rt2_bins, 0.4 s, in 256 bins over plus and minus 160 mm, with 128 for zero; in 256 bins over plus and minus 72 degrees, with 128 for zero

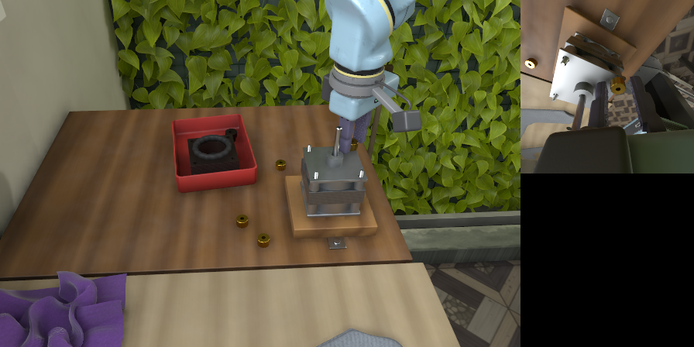R 461 -284 108, 0 0 -100, -76 -65 0, 27. Camera 618 214 463, -5 -77 -63, -100 6 1

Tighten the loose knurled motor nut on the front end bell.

0 120 131 127 128 127 218 161
